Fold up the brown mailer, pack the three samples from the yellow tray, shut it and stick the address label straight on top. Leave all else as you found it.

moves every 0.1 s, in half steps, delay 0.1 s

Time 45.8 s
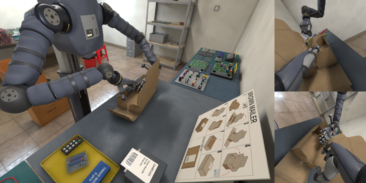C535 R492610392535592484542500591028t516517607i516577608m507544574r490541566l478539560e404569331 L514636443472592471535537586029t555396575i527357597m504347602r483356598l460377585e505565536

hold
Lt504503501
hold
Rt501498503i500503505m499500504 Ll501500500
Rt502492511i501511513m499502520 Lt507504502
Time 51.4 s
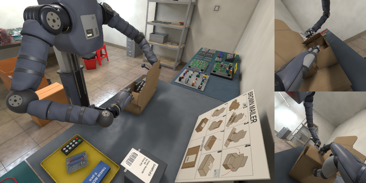C535 R490616395531568566529427561056t515511625i524582625m506582625r490541566l479539560e396581342 L514636443472592471535537586029t556396574i527357597m504347602r483356598l461378586e505565536

R507506512467502517500
R505508511466500516500 Lt504503502
R505510511466500516500 Lt503502502
R507512512467500517500 Lt505503502
R505512511467500517500 Lt503503502
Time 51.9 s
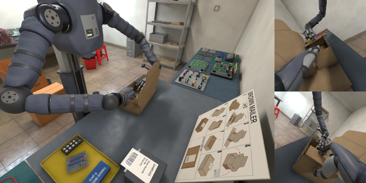C535 R491619397520589541539454580056t515511625i524582625m506582625r490541566l479539560e402572333 L514636443472592471535537586029t555396574i527357597m504347602r483356598l460377585e505565536

R503512509467500517500m501500501 Lt504503502
R504512508468500515500
R506510506473500511500 Ll500499500
R504508505482500510500 Lt503503503
R502506504489500505500
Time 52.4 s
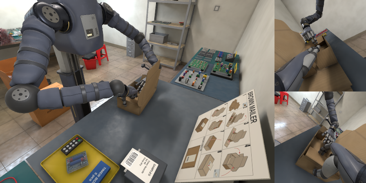C535 R492622398507599513543485589056t515511625i524582625m507582626r490541566l479539560e413569331 L514636443472592471535537586029t556396574i527357597m504347602r483356598l460377585e505565536

R500504500496500502500m499499500
Ll501501501
Rm499499499
Rt500504500i500496500
R502502501t500500499i500495500 Lt502502502
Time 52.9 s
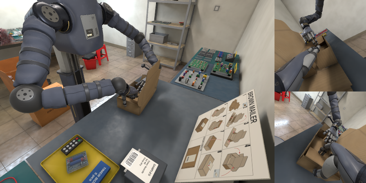C535 R492623399504599509543490590056t515511625i524582625m506582626r490541566l479539560e415569331 L514636443472592471535537586030t555396575i527357597m504347602r483356598l460377585e505565536

R502502504i500495500
R501504506t500508500i500497500m500496500r500500499l500500499 Lt501502502
Rt501510500i500499500r500500498l500500498
R500504500t501511500i500499500r500500497 Lt501502502
R500504500i500498499m500497499l501500498 Lt501501502l499500500
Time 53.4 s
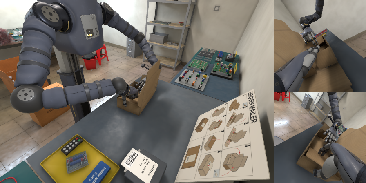C535 R492623399504599509543490590052t515512624i524579626m506580625r490541566l478539559e415569331 L514636443472592471535537586029t553396575i527357597m504347602r483356598l461377585e505565536

R500504500t501510499i500497499r500500498 Lt501501502
R500506500t501511499i500495500m500495499
R500506500t501512499m500495500l500501499 Lt503503501
R498504499t501513499i499495500m500494500r500500499 Lt504503501
R498504499t501515498i499494499m500495499r500500498l500500499
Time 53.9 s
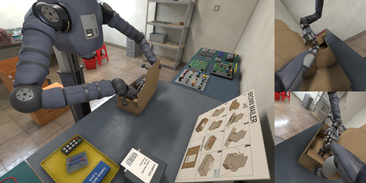C535 R491624398504600509543490590045t515516624i524576625m506576625r490541563l479540557e414569331 L514636443472592471535537586028t551395575i527357597m504347602r483356598l460377585e505565536

Rt501515498i499493499m500494499l500500499 Lt504502502
R499504502t501516497i500493499m500494499r500501499 Lt504502502
Rt501517497i500493499m500494499r500501499 Lt503502502l501501500
R501502503t502518496i500494499m500494499l501500499 Lt502501502
R501502503t502519496i500494499m500495499
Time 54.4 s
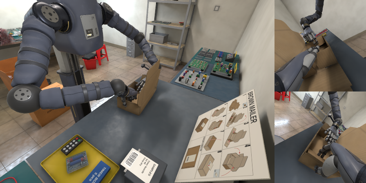C535 R491624397504600509543490590031t515523624i523569625m506569624r490541561l478540555e413568331 L514636443472592471535537586028t551395574i527357597m504347602r483356598l460377585e505565536

R501502503t502520495i499493499m500495499r500500499 Lt502502502l500499499
Rt502520495i499493499m500495499 Lt503503502l500499499
R502500504t502521494i499493498m500494498 Lt504503502l500499499
R501500506t502522494i500493498m500495499l500501499 Lt507504502
Rt502522493i500493498m500495499r500501499
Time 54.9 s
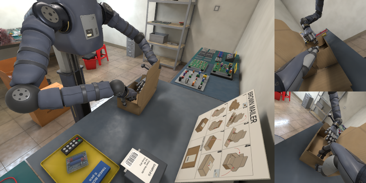C535 R490624395504600508543491590019t515529623i523563624m506563623r490541560l479540555e413568330 L514636443472592471535537586028t550394574i527357597m504347602r483356598l460376583e505565536

R502500508t502523492i499493498m500495499
Rt502524492i499492498m500494498r500500499l500500499 Lt505503502l500500501
Rt503524491r500500499
Rt503525491m499494498 Lt504502501l500502503
R502500508504500498500t503526490i499491497m499493497 Ll500503504
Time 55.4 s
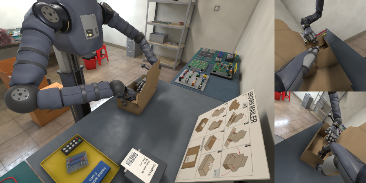C535 R490624395504600509544490590016t515530623i523561624m506562623r490542559l478541553e412568330 L514636443472592471535537586028t550395575i527357597m504347602r483356598l460376583e505565536

R499500504514500493500t503527489r500501499 Lt504502501
R498502499521500490500t503528489i498490497m500492497l500500499 Lt503502501l500502502
R498508499517500492500t503528488i498490496
R501516503509500497500i498488495m500491495l500501499 Lt503501501l500501501
R501524506500500500500t504527489i499487495m499489495r499500499 Lt504502501l499500500
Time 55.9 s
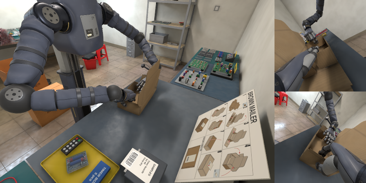C535 R490625394510598519543479588014t515533622i523562625m506562624r490543558l478541552e408568330 L514636443473592471535537586028t548394574i527357597m504347602r483356598l460379587e505565536

R502532508493500503500t504527488m499489494 Lt503501501
R504536512485498509500 Ll500500499
R506538513480498513500t504527488i498487495m500489495r500500499 Ll500499499
R504536512489500509500
Rl500500499
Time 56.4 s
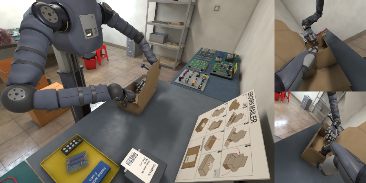C535 R490626394507599510543488589008t516536621i523558623m506559621r489543555l478542551e411568330 L514636443473592471535537586027t547393574i527357597m504347602r483356598l460378586e505565536

Lt505503502l501500500
Ll501500499
R502534511501500506500t503525490i498493498m499495498 Lt506503502
R502540511498500506500t503521492i499495498m500497499
R502546511498500506500t502519493i499497499m500498499 Ll500499500
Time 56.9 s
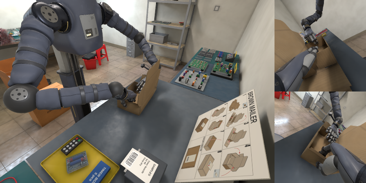C535 R490626394506600507543491590007t516535622i523557623m506557621r490543554l477542550e412568330 L514636443472592472535537586027t546394574i527357597m504347602r483356598l460377585e505565536

R501548510497500508500t502517494m500499500 Ll500499499
R501550510t501517494i499500500m500501501 Ll500501501
R500552507501500510500t501517494m500502501 Ll500501501
R497552505500502512500t501517495i500501501 Ll500501501
R496552502i501501501 Ll500501501
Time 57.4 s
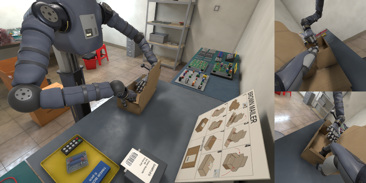C535 R491628395506600502543496590010t516531623i522555622m506557621r490542552l477542550e414569331 L513636443472592471535537586027t549394574i527357597m504347602r483356598l460377585e505565536

R496550502t501517495r500501504
Ri500501500 Ll500501501
Ll500501501
hold
R493544500504500512500t500513496i500502500m500503501 Lt502502502l500501501
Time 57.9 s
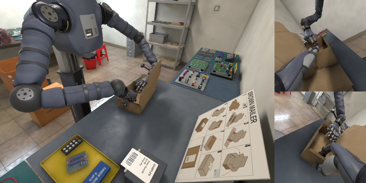C535 R491628395506600501544497590012t516530623i522557623m506558621r490542551l477542550e414569332 L513636443473592471535537586028t550394574i527357597m504347602r483356598l460378586e505565537

R493528500500500514500t500509498i501504501m500505502
R494512501497502515500t500506499i501505502m500505502 Ll500500501
R496496502494502513500t500503500i501505502m500504502 Lt501501502
R498486503494500508500t500505500i500501501m500500501l501500501 Lt500501502l500499500
R501488503t500503500i500498500r500499502 Ll500499499
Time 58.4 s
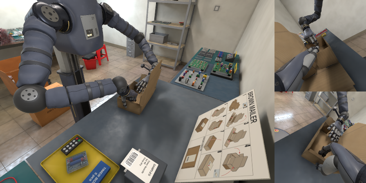C535 R490627395499600495544505590017t515532623i523563625m506564624r490543555l477542550e417569332 L514636443473592471535537586028t550395575i527357597m504347602r483356598l460378586e505565537

R502494501501500503500t500502500r500499502l501499502 Lt501501501l500500501
Rt501502500r500499502 Ll500500499
Rr500499502l501499502
Rr500499502 Ll500499499
Rl501500502 Ll499499499
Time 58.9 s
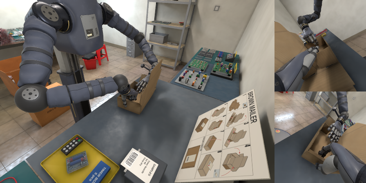C535 R490625395498600495543506590016t515532624i523562625m506563625r490542558l478541553e418569332 L514637443474592471536537586028t549395575i527357597m504347602r483356598l460377585e505565537

Rr500500502
Rt501511496i499494498m500495498l500500501 Ll499499499
Rt503524491i498487496m500489496 Lt502501500l500500501
R502500501t504535483i498482493m499484492r500500499l500500499
Rt504534482i498486494m499488494r500501498l500501498
Rt505535482m500491496r500501498 Lt502501501l500501501
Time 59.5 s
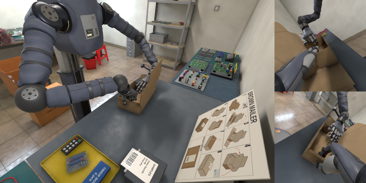C535 R490626395498600494543506590004t515536623i523554623m506555622r490542560l478540555e418569332 L514637443474592471536537586028t549394574i527357597m504347602r483356598l460376584e505565537

R502498504r500500498l500501498
Ri498488495r500500498
Rl500500498
Rt504533482m498490495
hold
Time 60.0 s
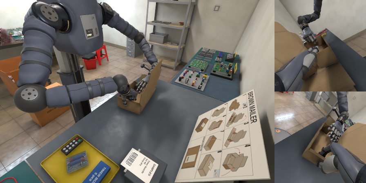C535 R490625395498600494543506590003t516537623i522555623m507555622r490543557l478542552e418568331 L514637443474592471536537586028t549394574i527357597m504347602r483356598l460377585e505565537

hold
R502498501513500494500
R501498498521500490500 Ll501500500
R501506498517502492500
R501514498511502495500 Ll500501500
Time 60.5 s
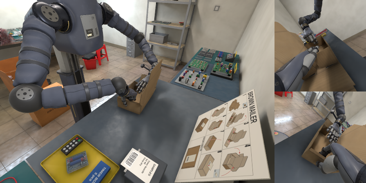C535 R489625395501600502543497590003t515537623i522555623m505556623r490544556l478541551e414568331 L514637443474592471536537586028t549394574i527357597m504347602r483356598l460377585e505565537

R502520501503500499500
R503526502495500504500
R504532505486502510500t505533483i499487494m501489494 Ll500501501
R504536505481502514500 Ll500501501
R502536504486500510500e523508508
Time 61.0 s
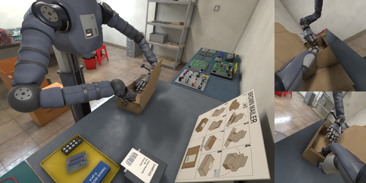C535 R490627395502600500544499590003t515537623i522554623m505555622r490544555l478541550e415569331 L514637443474592471535537586027t548394574i527357597m504347602r483356598l460378585e505565537

R501534503496500507500
hold
Ll500499500
R500532500499500504500
R500538500497500505500 Ll500500501
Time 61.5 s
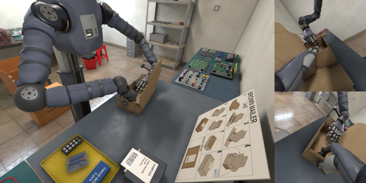C535 R490627395499600495544505590003t516536623i523553622m507554621r490543555l478541550e418569331 L514637443473592471535537586027t548394574i527357597m504347602r483356598l460378585e505565537

R500544500496500507500 Ll500500501
R500548500496500507500 Lt503502502
R500550500494500508500 Ll500499499
R498552499
R497552498497500508500
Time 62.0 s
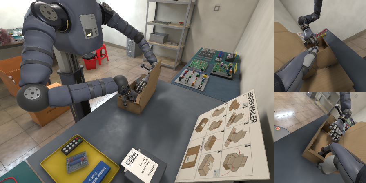C535 R490628395498600490544510590003t516534623i523552622m507552620r490543554l478541550e420569332 L513636443474592471535537586027t548394575i527357597m504347602r483356598l460377585e505565537

Ri498492497m499493498r499500503
Lt503501501
Ll500501500
R496548495502502508500
Lt504502501l500500499
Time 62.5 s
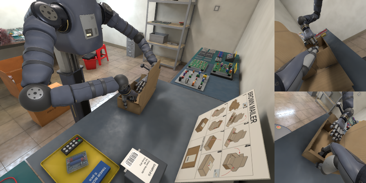C535 R490629396498599488543512589003t516533624i523551622m507551620r490543553l477541550e421570333 L513636443473592471535537586027t548394574i527357597m504347602r483356598l460376584e505565537

Lt503502501l500501501
Ll499500500
R496542495t503533485i498494497m499495498r500501503 Lt504502501l499500500
R496526495508500506500t502525490i499498499m499499500 Ll500500501
R496508495512500503500t501518494i500501501m499502501 Ll501500501
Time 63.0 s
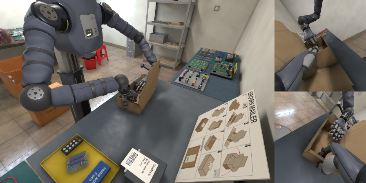C535 R490629395497599488543512589004t516533624i522551622m506552621r490543553l477541550e421570333 L513637443473592471535537586027t547394574i527357597m504347602r483356598l460377584e505565537

R496490495512502500500t501514496i500502501m500503502 Ll501501502
R498480496510502499500t501510497i500503501m500503501
R500484500t501506498i500501500 Ll500502501
R500494500t501504499m500501500 Ll500503502
Rt500502500i501500500r500499501l501500501 Ll500501500
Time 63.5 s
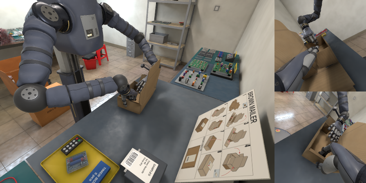C535 R490626395498600494543506590007t515535623i523557624m506557623r490544555l478541551e418568331 L514637443473592471535537586027t549394574i527357597m504347602r483356598l461378587e505565537

Rr500499502 Lt501501502
Rr500499502l501500502
Ri499499500r500499502l501499502
Rr500499502l501499502 Lt502502502l499500500
Rt501508498i499495499m500496499r500499502l501499502 Lt503502502
Rt503520493i498488496m499490496
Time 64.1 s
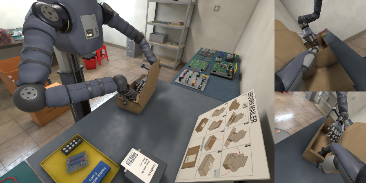C535 R490625395498600495544506590008t515534624i523557625m506558624r490542558l479540553e418568331 L514637443473592471535537586027t549394574i527357597m504347602r483356598l461379586e505565537

Rt505531485i497483492m499484492r500500499l500501500
Rt505533483i497483491m499484491l500501498 Lt504503501
Rt505534483i497482491m498484491r500501498 Lt504503501
Rr500501498l500501498
Rm498484491 Lt506503502l500499500
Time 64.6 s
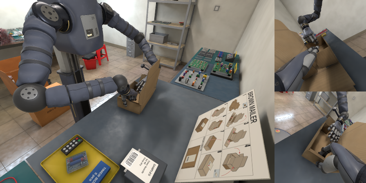C535 R490626395498600495544506590003t516537624i524555624m507555623r490542558l478541553e418568331 L514637443473592471535537586028t549395574i527357597m504347602r483356598l460379586e505565537

L492514502t506503502
L486514493t504502501l500499499
L483506486l500498498
L483490486t502501501
L488470490
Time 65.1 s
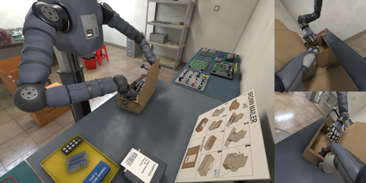C535 R490626395498600495544506590003t516536624i523555624m508555623r490543557l478542552e418568331 L513637441473592472535537586029t552396575i527357597m504347602r483356598l460377585e505565536

L497446498t501499500l500501501e510470518
L502430508501500496500t501499499e513456528
L507420514501502491500t501500499l500501501e510448535
L508418520502502487500t501500499e506444538
L507416522503502485500e504442538
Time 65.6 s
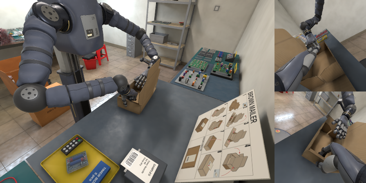C535 R490626395498600495544506590003t516536624i523555624m508555623r490543557l478542552e418568331 L512621442476593472537535586029t555396575i527357597m504347602r483356598l460377585e508556542

L507422522503502485500e502448533
L506438516503500488500
L505460511503500492500
L502482504
L500496500
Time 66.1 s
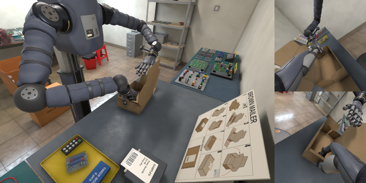C535 R490626395498600495544506590003t516536624i523555624m508555623r490543557l478542552e418568331 L515603447488596475542528587029t555396574i527357597m504347602r483356598l460377585e508544550

hold
hold
Rt505533484m497483490r500500499l500500499 Lt502501500i500501501
Lt516514508i499507508m500505505r500504504l500501501
Lt523542526i498520518m501517514r501532520l501514511
Lt506570542i498528522m502534520r504582512l509555517
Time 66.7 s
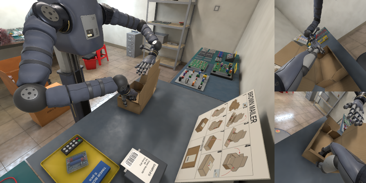C535 R490626395498600495544506590003t516536624i523555624m507555623r490543556l478542551e418568331 L515602447488596475542528586031t560399576i526359599m504348603r483357599l460377585e508544550

Lt465588542i498527517m502537517r507595472l517579490
Lt444576525i499518510r506564452l516563463
Li499510504m500514503r503522461
Lt478523497i500504502r501503486l505503480
Lt488508498r500501493
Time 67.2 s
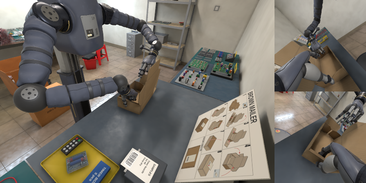C535 R490626395498600495544506590003t516536624i523554624m506555623r490543556l478542551e418568331 L515602447488596475542528586096t527504626i524392623m506390625r490460574l478461567e508544550

Lr500499495l501500497
L503498507t495490501i500511501m500507500l500500498
L512492522503500499500t498487501i500512501m500512500l500500499
L522484543507500497500t499487501i500513500m500512500
L533480567508500496500t500492500i500512500m500512500
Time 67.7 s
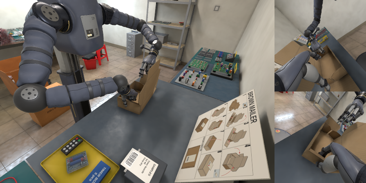C535 R490626395498600495544506590003t516536624i523555624m506555623r490543556l478542551e418568331 L516602449488596476542527587088t515505624i524404625m506400625r490460566l478461560e507543551

L538484580t500495500i500512500m500512500
L542500585499500502500t500499498i500506500m500511500e470484538
L543514588492500504500t500498498i500503500m500505500e472490532
L543520588489500505500t500501500i500502500e476496525
L543526584489500505500t501487500i500508500m500506499r500500498l500500499
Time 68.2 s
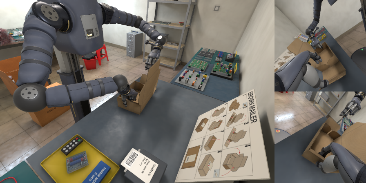C535 R490626395498600495544506590003t516536624i523555624m506555623r490543556l478542551e418568331 L526600470489596476542526587063t515495624i524417625m506417625r490460566l479461560e500538561

L537538575489500505500t500495500i500501500m500501500r500501500l501500500
L527556556489502505500i500498500
L512580525491502506500t499501500r500500501
L502586501492500504500
L499572494t500499500
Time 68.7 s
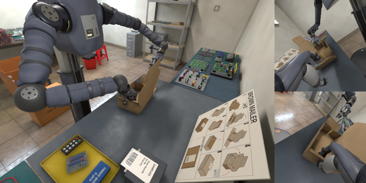C535 R490626395498600495544506590003t516536624i523555624m506555623r490543556l478542551e418568331 L534613487483593466541538583056t515489625i524419625m506418625r490460566l479461560e498544561

L498546496497500501500
L498520499
Rt506532484i497482491m498483489
hold
hold
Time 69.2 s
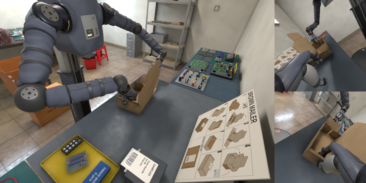C535 R490626395498600495544506590003t516536624i523554624m507554623r490543556l478542551e418568331 L534624486482591463540541582055t515488625i524418625m506418625r490460566l479461560e499551557

hold
L493506488496500502500
L485512476489500505500
L478516461482498510500
L474516452475498512500e488556475
L475510450471500515500e481564471
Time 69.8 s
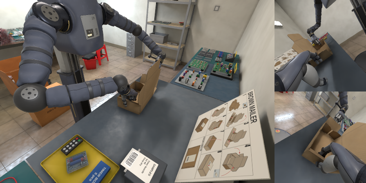C535 R490626395498600495544506590003t516536624i523554624m507554623r490543556l478542551e418568331 L531626481479587456538549579055t515488625i524418625m506418625r490460566l479461560e499555555

L476502456468500515500e483560467
L480496458467500514500e483554467
L480492458468500515500e483552465
L478488454472500513500e479550467
L475486450479500510500e475546469
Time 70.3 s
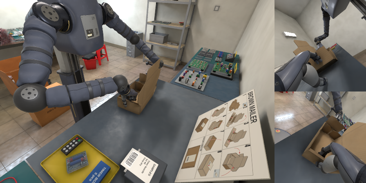C535 R490626395498600495544506590003t516536624i523554624m507554623r490543556l478542551e418568331 L525626467468567433529574560055t515488625i524419625m506418625r490460566l479461560e494571546

L474484449488500507500e473538480
L473478446e473530490
L475474447500500500500e474526492
L475472450501500498500e482516495
L476476453508500496500e494502506
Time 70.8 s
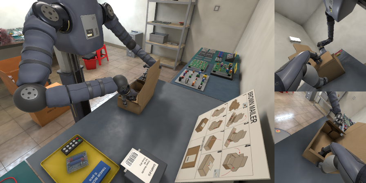C535 R490626395498600495544506590003t516536624i523554624m507554622r490543556l478542551e418568331 L518620453464557426525582552055t515488625i524418625m506418625r490460566l479461560e487581541

L480482458517500492500e504490512
L487490470525500488500m500500501
L490498482532500485500
L493504488533500483500
L495506489532500485500
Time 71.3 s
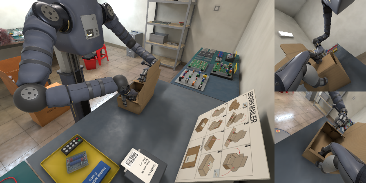C535 R490626395498600495544506590003t516536624i523554624m507554622r490543556l478542551e418568331 L513617444470573439532568566056t515489625i524418625m506418626r490460566l479461560e488578544

L495508489532500485500
Rt505532485i496482491m498483489 L497510491533500483500
L496510492534500484500
L496510492533500486500m500501499
L496512492532500485500e533474486
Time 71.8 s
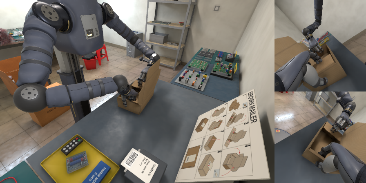C535 R490626395498600495544506590003t516536624i525554624m505554622r490543556l478542551e418568331 L513619442483592465540539583055t515488625i524418625m506418626r490460566l479461560e496570545

L497512491532500485500
L497510493526500486500
L498508496518500490500
L498504499509500497500
L498502499
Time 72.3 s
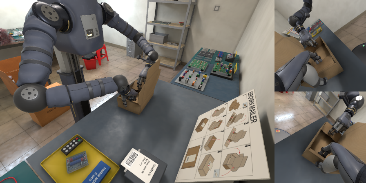C535 R490626395498600495544506590003t516536624i525554624m505554622r490543556l478542551e418568331 L512623441495599489543512589055t515488625i524418625m506418625r490460566l479461560e503566540

Lm500500501
Ri494481490
Lt500496500i500504500
L500502500t500495500i500505500
L501502498501500498500t500495500i500505500
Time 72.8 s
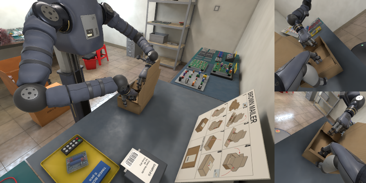C535 R490626395498600495544506590003t516536624i525554624m505554622r490543556l478542551e418568331 L512623441495599490543511589054t515488625i524419625m506418626r490460566l479461560e503566540

L499504497t500499500i500501500m500501500
Lt500493499i500503500m500504499r500500499l500500499
L500504500r500500498l500499498
L501504503t500492499i499504499m500504499
L502502504t500492499i499505499m500504499r500499498l500500498
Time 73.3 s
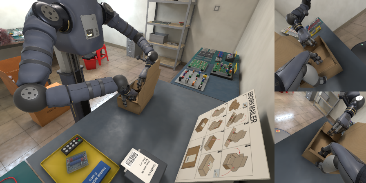C535 R490626395498600495544506590003t516535624i525553624m505554622r490543556l478542551e418568331 L512623441496599491543510590047t515484624i524422625m506421625r490460565l479461559e503566539

L502502504t500491499i499506499m500504499r500499498
L501504503t501491499i500506500m500505500l500500499
L501504503t501490499i500506500r500500498l500499499
Lt501490499i500507500m500505500
Ri494480489 L501502503t500489498i499508499m500505499l500500499
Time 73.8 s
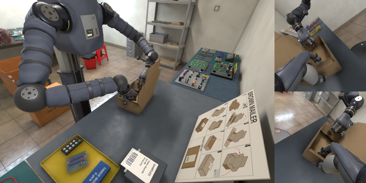C535 R490626395498600495544506590003t516535624i525553624m505554622r490543556l478542551e418568331 L513624442496599491543510590036t515477624i523427625m506426625r490459562l479460557e503566540

L501502503t500488498i499509499m500506499
L501502503t501487497i499508498m500506499r500500499
Lt501486497i500508498m500506499l501500499
L502502501t501486496i500508498m500506499
L501500503t501485496i500508498r500499499
